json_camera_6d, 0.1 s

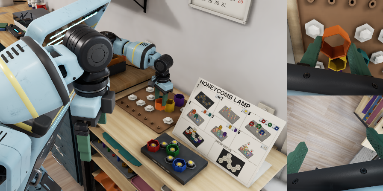R -107 88 631, -4 83 56, 15 -55 83, 110. L 85 26 1444, -4 83 55, -57 -47 67, 47. Base. Camera 927, 4 -83 -55
{"right": {"position": [-0.107, 0.088, 0.631], "rotation": [-0.988, -0.114, 0.101, 0.148, -0.545, 0.825], "gripper": 0.110}, "left": {"position": [0.085, 0.026, 1.444], "rotation": [-0.823, 0.290, -0.489, -0.567, -0.474, 0.674], "gripper": 0.047}, "base": [0.000, 0.000, 0.000]}

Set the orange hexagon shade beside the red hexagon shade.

{"right": {"position": [-0.107, 0.088, 0.631], "rotation": [-0.988, -0.115, 0.101, 0.148, -0.545, 0.825], "gripper": 0.110}, "left": {"position": [0.081, 0.042, 1.393], "rotation": [-0.806, 0.300, -0.511, -0.591, -0.468, 0.657], "gripper": 0.042}, "base": [0.000, 0.000, 0.000]}
